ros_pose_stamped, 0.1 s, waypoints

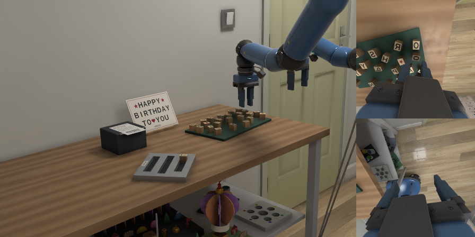R 549 -291 98, 0 0 -100, 0 -100 0, 94. L 599 5 65, 0 0 -100, -30 -95 0, 28. Base. Camera -536 1363 505, 73 -63 -27, -66 -75 -4
right_pose: {position: {x: 0.5494, y: -0.2911, z: 0.0976}, orientation: {x: 1.000, y: 0.000, z: 0.000, w: 0.000}}
right_gripper: {position: 0.0940}
left_pose: {position: {x: 0.5985, y: 0.0050, z: 0.0646}, orientation: {x: 0.988, y: -0.152, z: -0.001, w: 0.002}}
left_gripper: {position: 0.0285}
base: {forward: 0.0000, left: 0.0000, turn_left: 0.000}

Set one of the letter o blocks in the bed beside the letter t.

right_pose: {position: {x: 0.5492, y: -0.2911, z: 0.0980}, orientation: {x: 1.000, y: 0.000, z: 0.000, w: 0.000}}
left_pose: {position: {x: 0.5988, y: 0.0052, z: 0.0502}, orientation: {x: 0.988, y: -0.152, z: 0.000, w: 0.002}}
base: {forward: -0.0001, left: 0.0004, turn_left: 0.000}
